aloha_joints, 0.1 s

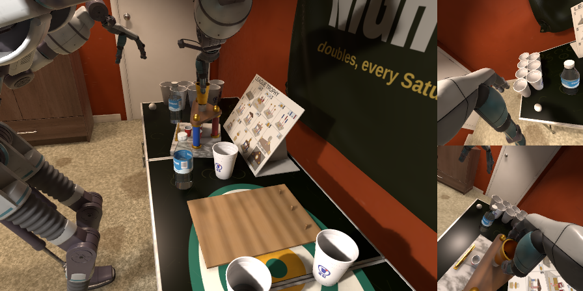R joints 131 17 -123 109 87 -22 17, 583 181 263, 1 2 -100, 21 98 2, 49, tips 21 24 153, 34 93 155, 9 93 155. L joints -15 31 62 143 48 -90 22, 314 581 284, 2 2 -100, -87 -50 -3, 119, tips 21 14 152, 30 -130 154, 6 -130 154. Torso joints 475. Base. Camera 333 -846 624, 26 81 -52, 96 -28 5
[-0.258, 0.545, 1.080, 2.496, 0.833, -1.572, 0.378, 1.00, 0.021, 0.014, 0.152, 0.030, -0.130, 0.154, 0.006, -0.130, 0.154, 2.291, 0.289, -2.139, 1.908, 1.512, -0.383, 0.295, 0.41, 0.021, 0.024, 0.153, 0.034, 0.093, 0.155, 0.009, 0.093, 0.155, 0.475, 0.000, 0.000, 0.000]

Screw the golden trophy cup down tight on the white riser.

[-0.259, 0.543, 1.077, 2.496, 0.830, -1.571, 0.376, 1.00, 0.021, 0.014, 0.152, 0.030, -0.130, 0.154, 0.006, -0.130, 0.154, 2.235, 0.318, -2.072, 1.950, 1.224, -0.509, 0.657, 0.27, 0.023, 0.041, 0.150, 0.033, 0.085, 0.154, 0.009, 0.085, 0.153, 0.476, 0.000, 0.000, 0.000]
